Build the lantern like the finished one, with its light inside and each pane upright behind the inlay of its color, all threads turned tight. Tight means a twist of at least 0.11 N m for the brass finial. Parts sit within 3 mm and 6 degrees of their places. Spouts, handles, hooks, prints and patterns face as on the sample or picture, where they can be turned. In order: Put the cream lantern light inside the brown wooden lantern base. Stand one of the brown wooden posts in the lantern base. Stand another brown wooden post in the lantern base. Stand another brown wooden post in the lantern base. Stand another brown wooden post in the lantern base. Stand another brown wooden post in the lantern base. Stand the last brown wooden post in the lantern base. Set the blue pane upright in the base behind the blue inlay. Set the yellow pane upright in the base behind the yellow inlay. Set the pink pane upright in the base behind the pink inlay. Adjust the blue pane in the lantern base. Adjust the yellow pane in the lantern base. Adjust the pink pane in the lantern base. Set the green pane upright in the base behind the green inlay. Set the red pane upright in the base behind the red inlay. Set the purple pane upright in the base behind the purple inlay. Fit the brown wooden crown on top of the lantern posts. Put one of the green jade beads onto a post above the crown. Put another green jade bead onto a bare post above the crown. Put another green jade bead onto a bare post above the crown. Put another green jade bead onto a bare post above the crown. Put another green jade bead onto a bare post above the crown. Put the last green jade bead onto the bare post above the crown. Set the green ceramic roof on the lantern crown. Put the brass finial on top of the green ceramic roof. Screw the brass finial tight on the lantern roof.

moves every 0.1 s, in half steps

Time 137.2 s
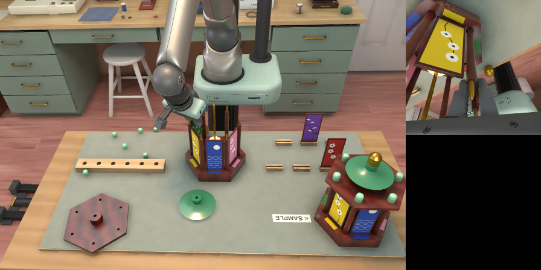C542 R490665447523591536415500553013e499555492

hold
hold
hold
hold
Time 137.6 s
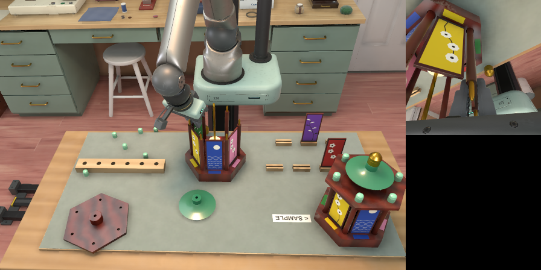C542 R490665447523591536415500553010e499555492

hold
hold
hold
hold
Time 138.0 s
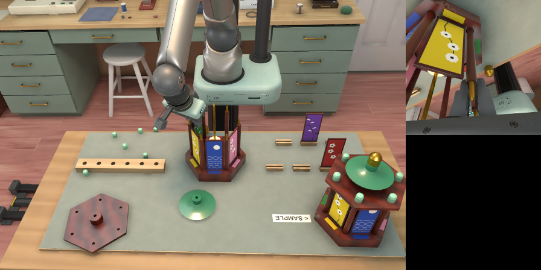C542 R490665447523591536415500553010e499555492

R500494500
R500488500
hold
hold
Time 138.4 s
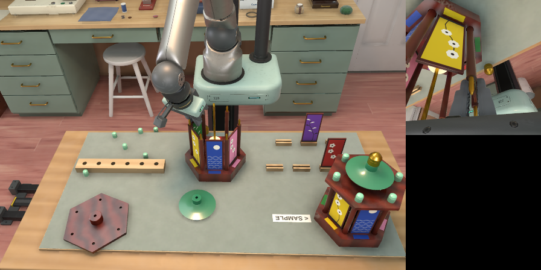C542 R490663447523591536415500553010e499554493

hold
R500494500
R500486500
R500484500
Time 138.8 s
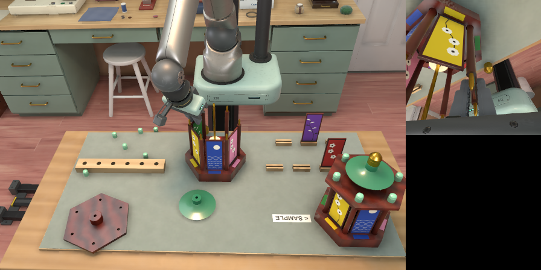C542 R490661447523591536415500553010e500554494

R500484500
R500482500
R500476500500498500500
R504464503500494500500
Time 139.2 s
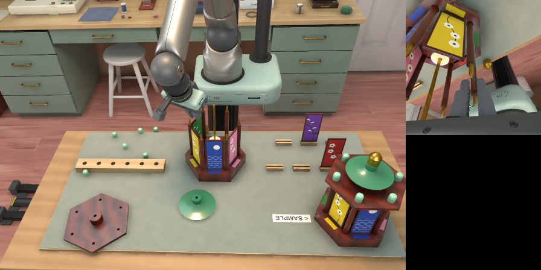C542 R490657447522591536414500552010e500553496

R511452508500488500500
R521448512500478500500
R532452515500470500500
R544462516500466500500
